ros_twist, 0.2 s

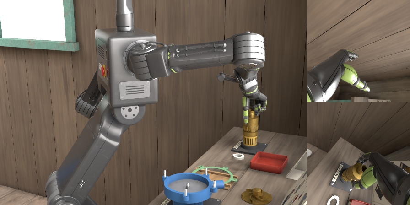R 475 -98 125, 0 0 -100, 77 64 0, 62, tips 15 8 125, 24 85 126, 6 85 126, -10 40 66, -21 39 59. L 298 481 265, 81 -58 11, -59 -77 25, 96, tips 15 12 123, 21 -106 124, 4 -106 125, -13 -107 122, -28 -104 102. Base. Camera -317 -1534 641, 26 93 -27, 96 -28 -2

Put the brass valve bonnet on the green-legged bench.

right_twist: {linear: {x: 0.003, y: -0.003, z: 0.000}, angular: {x: -0.01, y: 0.01, z: -1.46}}
right_gripper: {position: 0.062}
right_thumb: {thumb_x: 0.000, thumb_y: 0.000, thumb_z: 0.000}
right_index: {index_x: 0.000, index_y: 0.000, index_z: 0.000}
right_middle: {middle_x: 0.000, middle_y: 0.000, middle_z: 0.000}
right_ring: {ring_x: 0.000, ring_y: 0.000, ring_z: 0.000}
right_little: {little_x: 0.000, little_y: 0.000, little_z: 0.000}
left_twist: {linear: {x: 0.000, y: 0.000, z: 0.000}, angular: {x: 0.00, y: 0.00, z: 0.00}}
left_gripper: {position: 0.096}
left_thumb: {thumb_x: 0.000, thumb_y: 0.000, thumb_z: 0.000}
left_index: {index_x: 0.000, index_y: 0.000, index_z: 0.000}
left_middle: {middle_x: 0.000, middle_y: 0.000, middle_z: 0.000}
left_ring: {ring_x: 0.000, ring_y: 0.000, ring_z: 0.000}
left_little: {little_x: 0.000, little_y: 0.000, little_z: 0.000}
cmd_vel: {linear: {x: 0.000, y: 0.000}, angular: {z: 0.00}}
